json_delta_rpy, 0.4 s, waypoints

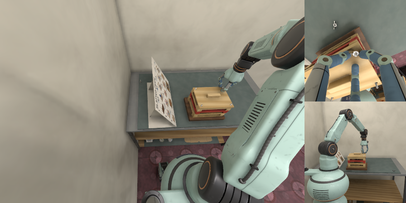R 473 -279 193, 1 0 -100, -87 -50 -1, 25, tips 0 -19 148, 18 9 147, -20 11 146. Base. Camera 38 206 737, 54 -3 -84, -5 -100 0

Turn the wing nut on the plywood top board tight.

{"arm": {"position": {"x": 4.1, "y": 6.1, "z": -1.0}, "rotation": {"roll": 0.0, "pitch": 0.3, "yaw": -37.5}, "grip": 0.09, "thumb": {"thumb_x": 0.0, "thumb_y": -4.9, "thumb_z": 0.7}, "index": {"index_x": -17.2, "index_y": 1.4, "index_z": -6.6}, "middle": {"middle_x": 0.0, "middle_y": 0.5, "middle_z": 0.0}}, "base": {"forward": 0.0, "left": 0.1, "turn_left": 0.0}}
